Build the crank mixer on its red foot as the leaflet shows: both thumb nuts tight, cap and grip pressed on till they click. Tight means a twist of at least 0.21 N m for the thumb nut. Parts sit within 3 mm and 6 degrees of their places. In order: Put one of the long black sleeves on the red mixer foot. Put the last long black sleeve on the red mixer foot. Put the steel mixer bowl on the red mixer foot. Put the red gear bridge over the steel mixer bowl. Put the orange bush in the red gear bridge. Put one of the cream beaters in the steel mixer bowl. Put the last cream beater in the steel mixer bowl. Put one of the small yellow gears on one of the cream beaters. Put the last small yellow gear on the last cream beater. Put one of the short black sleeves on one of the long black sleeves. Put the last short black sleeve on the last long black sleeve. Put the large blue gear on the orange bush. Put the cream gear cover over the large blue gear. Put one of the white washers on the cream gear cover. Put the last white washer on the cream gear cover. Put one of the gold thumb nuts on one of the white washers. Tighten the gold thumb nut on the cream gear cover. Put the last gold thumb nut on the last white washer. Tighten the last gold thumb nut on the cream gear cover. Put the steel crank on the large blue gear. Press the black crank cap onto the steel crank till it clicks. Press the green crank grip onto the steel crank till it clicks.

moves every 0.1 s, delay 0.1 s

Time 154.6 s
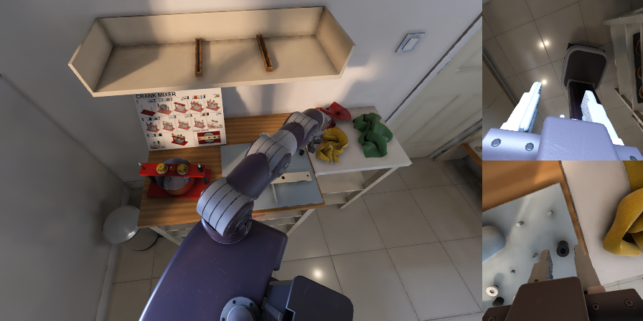C558 R585708398501599514600500496034e546612347 L403651208499600500540500592060e439535203 E433558

hold
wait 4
R498507499
R498515499
R498520499
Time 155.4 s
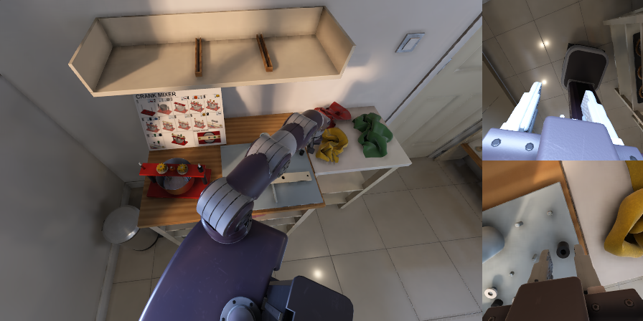C558 R584711398501599513600500496034e546615347 L403651208499600500540500592060e439535203 E433558

R499519500500500500500
R499514500
R499509499
hold
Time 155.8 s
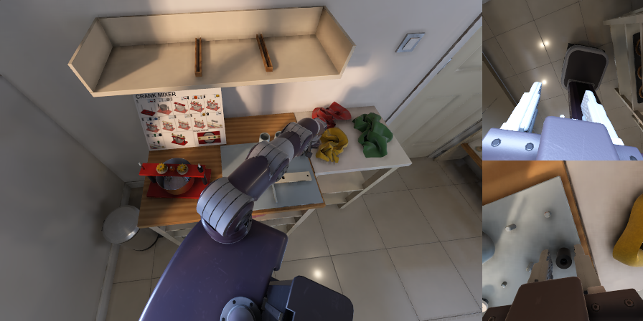C558 R584718398500599513600500496034e545624346 L403651207499600500540500592060e439535203 E433558

hold
hold
R499499499500500500466
hold
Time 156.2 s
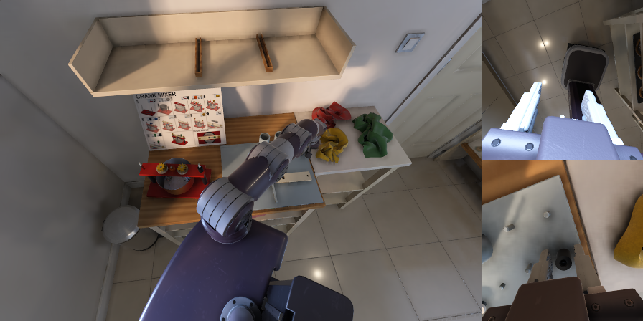C558 R584718398500599513600500496021e545624346 L403651208499600500540500592060e439535203 E433558

hold
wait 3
R499489500
R499480500
R498475499
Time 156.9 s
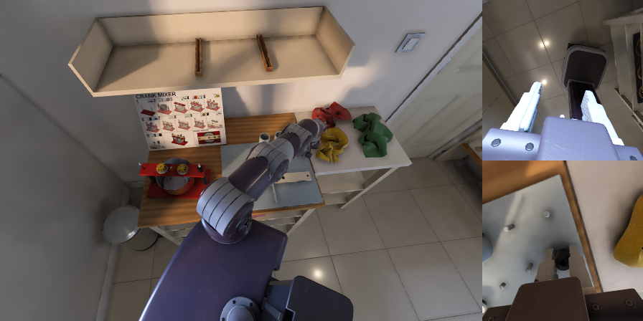C558 R584715398501599513600500496021e545619347 L403651207499600500540500592060e439535203 E433558

R493476497
R481482495499497500500
R468487493499495500500
R455489490499493500500
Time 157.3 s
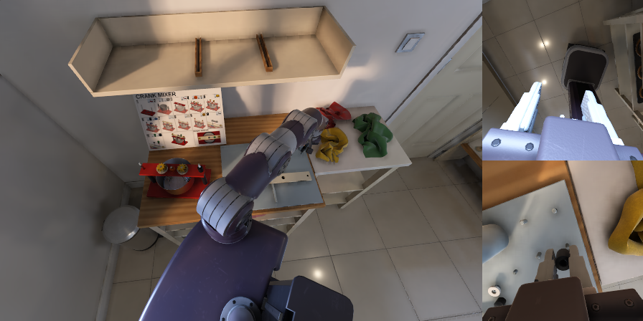C558 R579707397501599513600500499021e543604348 L403651208499600500540500592060e439535203 E433558

R448488488499492500500
R444487487499491501500
R445487487499491501500
R444488487499491501500
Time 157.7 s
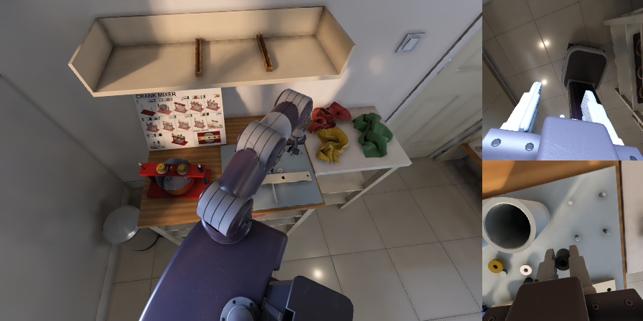C558 R558702393499599513599499510021e533588350 L403651208499600500540500592060e440535203 E433558

R446489488499491501500
R446488488499491501500
R445488487499491501500
R444488487499491500500
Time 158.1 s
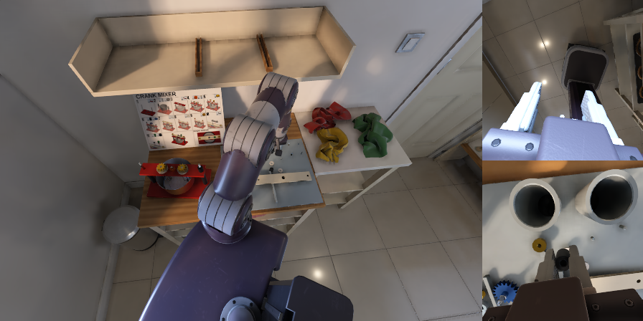C558 R535698388498599512597499523021e520578350 L404651208499600500540500592060e440535203 E433558

R444488488499491500500
R445488488499491500500e466482502 Le501500500
R445488488499491500500
R445488488500491500500
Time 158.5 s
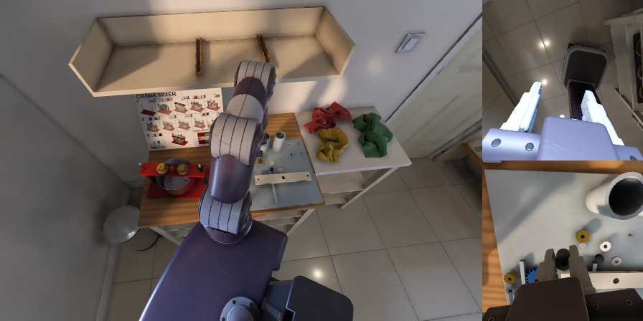C558 R512693383498599511594498535021e505570351 L404652208499600500540500592060e440535203 E433558

R445488488500491500500
R445488488500491500500
R445488489500492499500
R444487489500491500500
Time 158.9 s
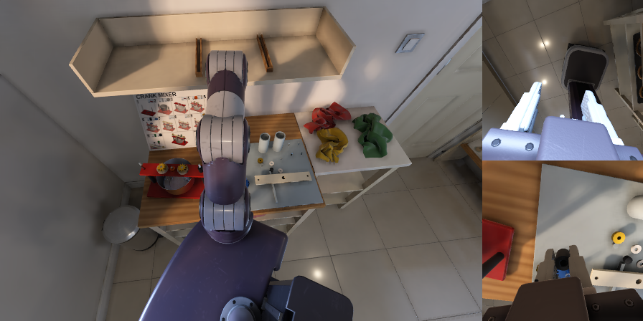C558 R489688378498599511588497547021e489564349 L404652208499600500540500592060e440535203 E433558

R444487489499491502500
R444487489499491503500
R444487489499491504500
R445487488499491503500
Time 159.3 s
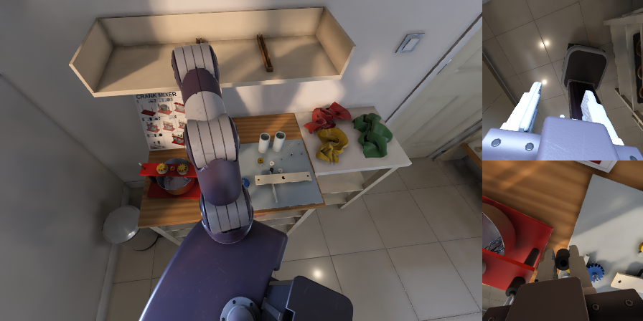C558 R466684373495599510582498558021e475561344 L404652208499600500540500592060e440535203 E433558

R444486489500491502500
R443487489500491501500
R443487488500491501500
R444487487500491501500
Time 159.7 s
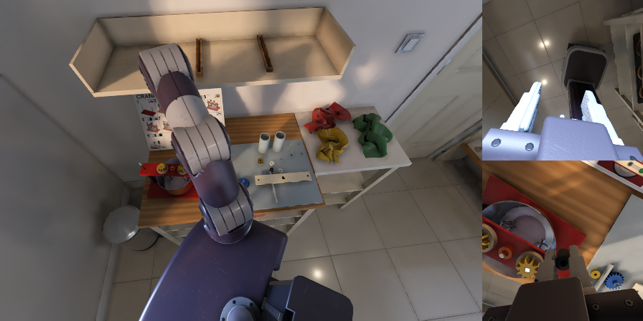C558 R443679368493599509574499568021e462558337 L404652208499600500540500592060e440535203 E433558

R445488487500491501500
R445488488500491501500
R445487488500491502500
R448488488500491502500
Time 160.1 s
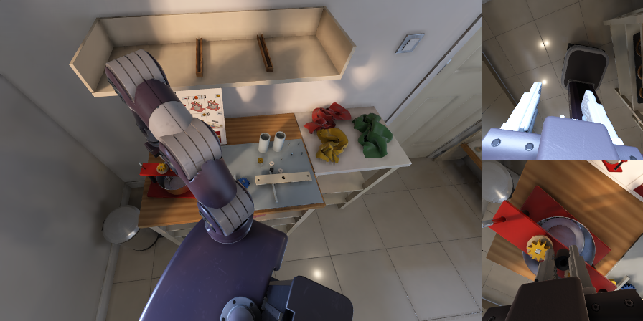C558 R420674364491599509564499577021e451559330 L404652208499600500540500592060e441535203 E433558

R451489489500492501500
R458490491500493501500
R468493493500495501500
R481498495500497501500
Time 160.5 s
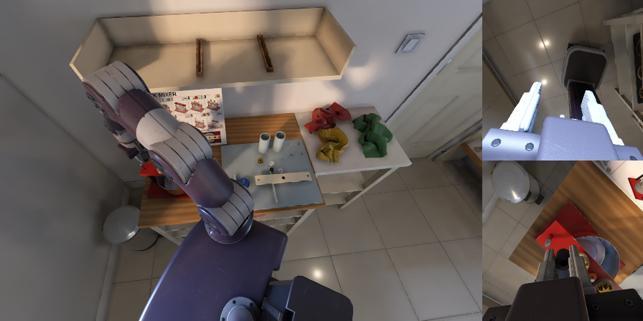C558 R401670360490599508556499583021e444562326 L404652208500600500540500592060e441535203 E433558

R491502498500498501500
R497502499
hold
hold
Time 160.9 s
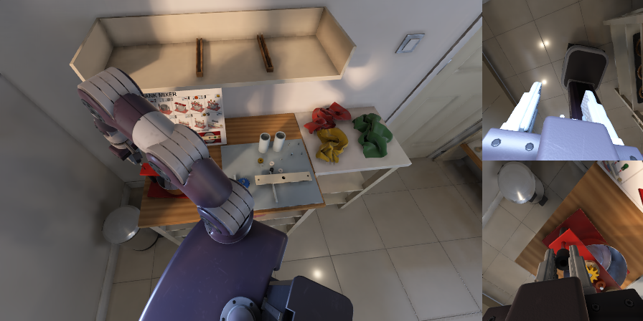C558 R397670359489599507554500584021e442563326 L404652208499600500540500592060e441535203 E433558

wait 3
R502499500
hold
hold
R501499499
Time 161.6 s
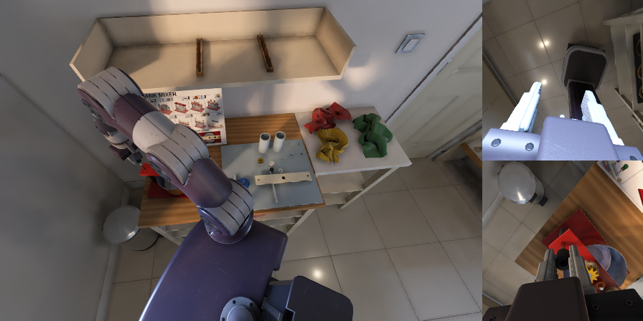C558 R397670359489599507554500584021e443563326 L404652208500600500540500592060e441535203 E433558

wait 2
R501501499
R502503498
R502504498
R501504498
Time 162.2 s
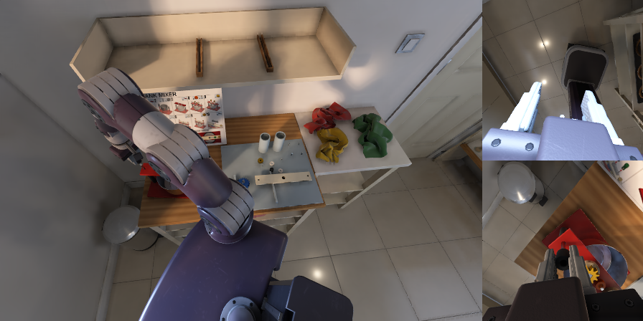C558 R397671359489599507554500584021e442564326 L404652208500600500540500592060e441535203 E433558

R501504499
R501504499
hold
hold
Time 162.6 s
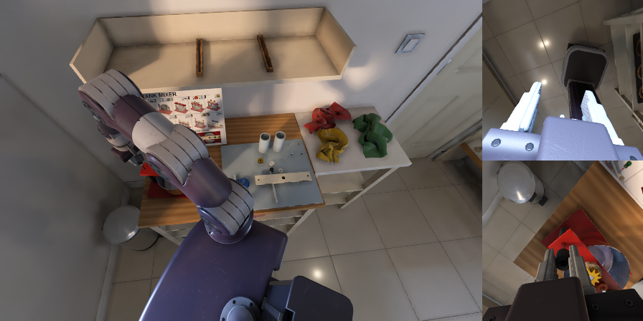C558 R397673358489599507554500584021e442565326 L404652208500600500540500592060e441535203 E433558

R501500500
hold
hold
hold
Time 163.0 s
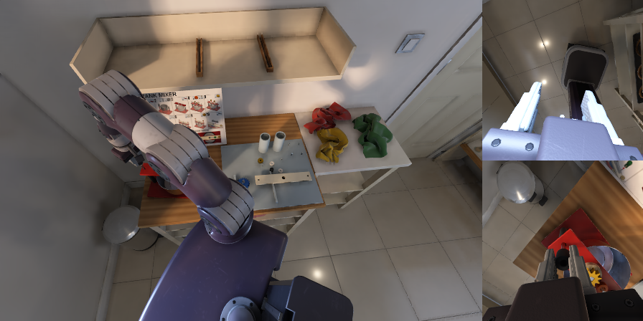C558 R397674358489599507554500584021e442565326 L404652208500600500540500592060e441535203 E433558

R501509499
R501518499
R501523499
R501522499
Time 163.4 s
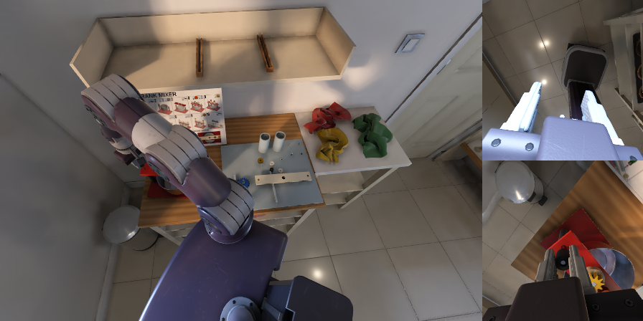C558 R397680358489599507554500584021e439570328 L404652208500600500540500592060e441535203 E433558

R501515500
R501508500
R501503499
hold
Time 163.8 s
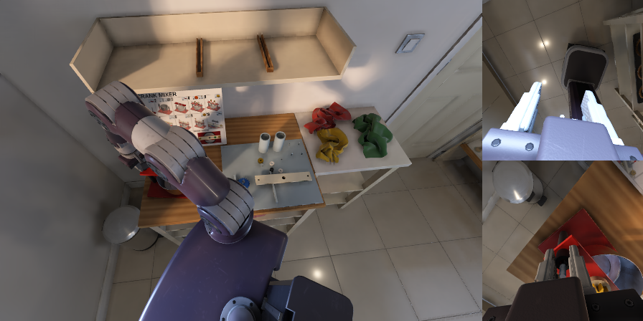C558 R397685358489599507554500584021e438573329 L404652208500600500540500592060e441535203 E433558

hold
R501500499500500500515
R501499499500500500513
hold
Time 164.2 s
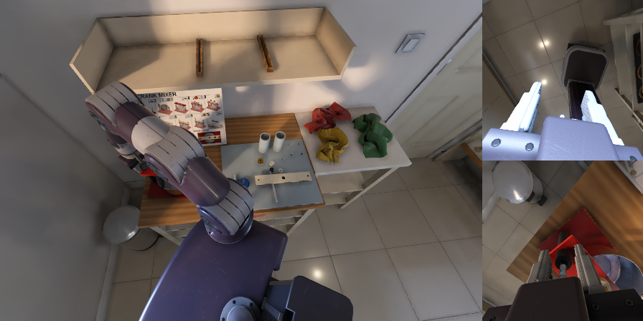C558 R397685358489599507554500584034e438573329 L404652208500600500540500592060e441535203 E433558

R501499500
R501498500
R502489499
R505481497
R515481494499500499500
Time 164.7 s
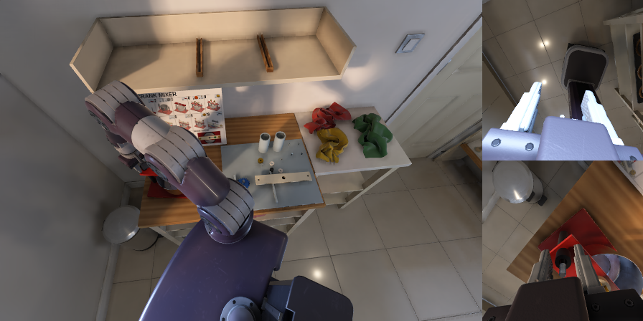C558 R398683358489599507554500584034e440570328 L404652208500600500540500592060e441535203 E433558

R526485489499500497500
R538491484498500496500
R546496480497500495500
R552499479496500495500
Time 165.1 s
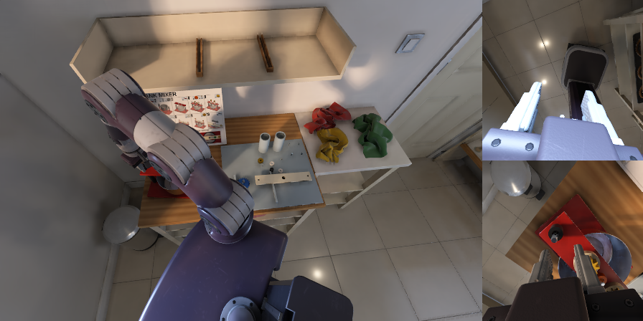C558 R410678353493600505554500584034e446561326 L404652208500600500540500592060e441535203 E433558

R553500481496500495494
R550500485497500495500
R545500488497500495500
R537499492497500496500
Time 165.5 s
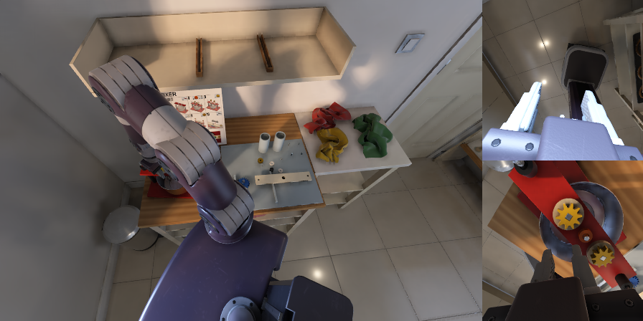C558 R431678346499600500554500584028e454556326 L404652208500600500540500592060e440535203 E433558

R530499495497500497500
R530500497
R533500498498500498500
R539499498497500497500
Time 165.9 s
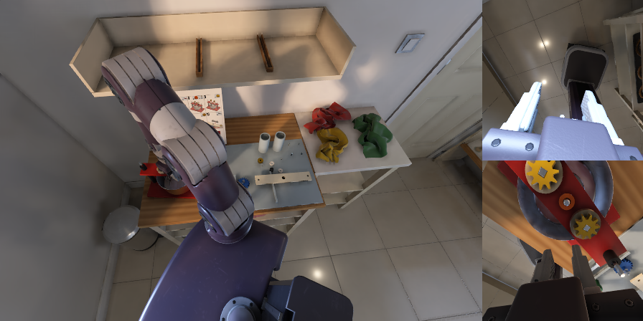C558 R445678344502600497553502585028e460554328 L404652208500600500540500592060e441535203 E433558

R541499498496500498500
R535499498497500499500
R529500498498500498500
R529502500498500498500
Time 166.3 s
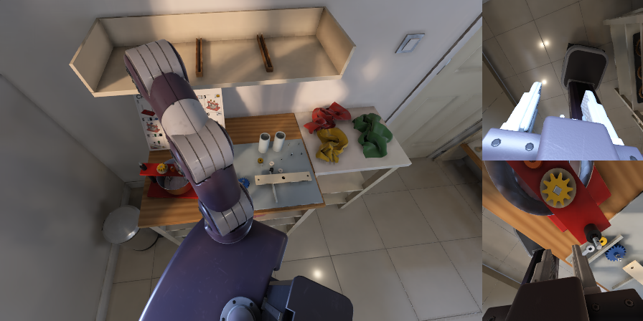C558 R460677343504600492553505584028e468553332 L404652208500600500540500592060e440535203 E433558

R534505501498500498500
R541512505498500496500
R547519508497500495500
R547525511498500494500
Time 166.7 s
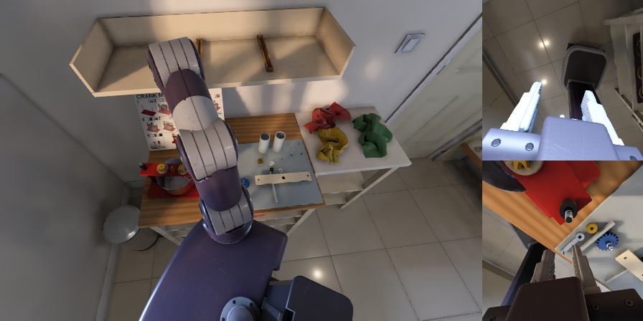C558 R475681344507599488554506584028e477557340 L404652208500600500540500592060e440535203 E433558

R546528514499499493500
R544529515500499492500
R541528514500500492500
R535524512500500493500
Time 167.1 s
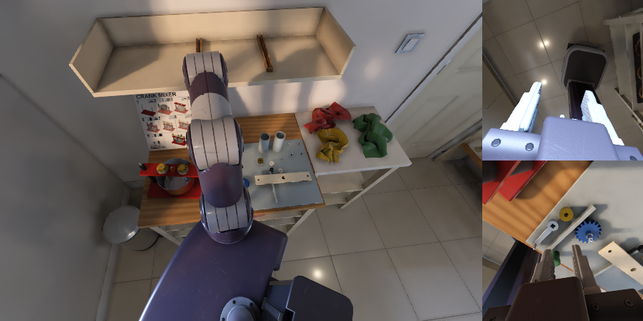C558 R494694349515598485554504584028e488570348 L404652208500600500540500592060e440535203 E433558

R528519510500499494500
R520513508501499495500
R513508505
R506503503501500498500
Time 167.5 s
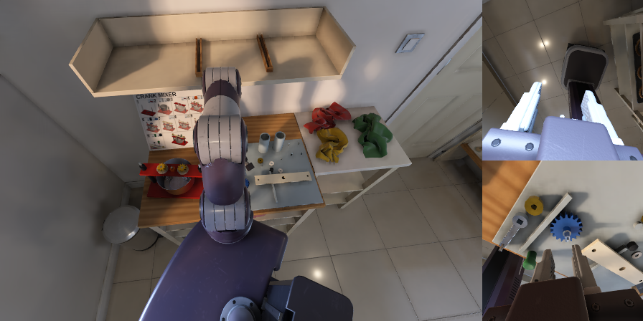C558 R505702353522596485553501585028e493578350 L404652208499600500540500592060e440535203 E433558

hold
hold
hold
hold
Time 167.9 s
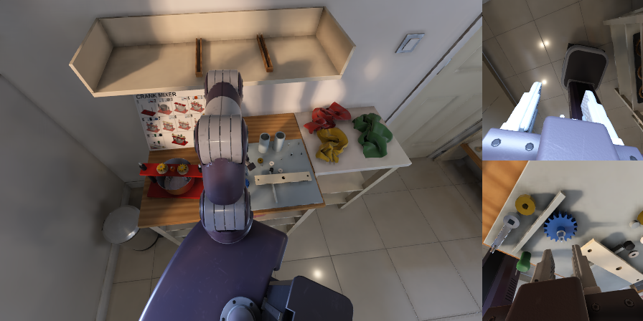C558 R506702354523596485553500585028e493578350 L404652208499600500540500592060e440535203 E433558

R500500499
R499500499
hold
hold
hold
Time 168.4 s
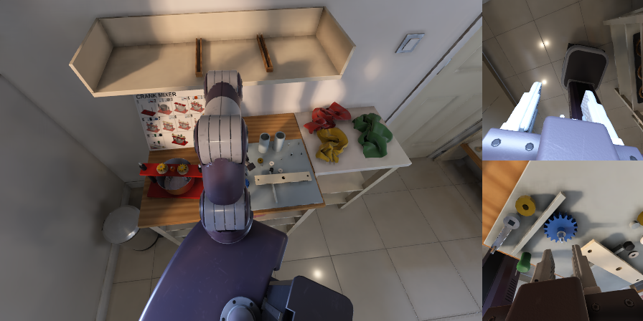C558 R506702354523596485553500585028e492578350 L404652208499600500540500592060e440535203 E433558

R500500499500503501500
R501502499501506501500
R501503499502509501500
R501504498502512502500
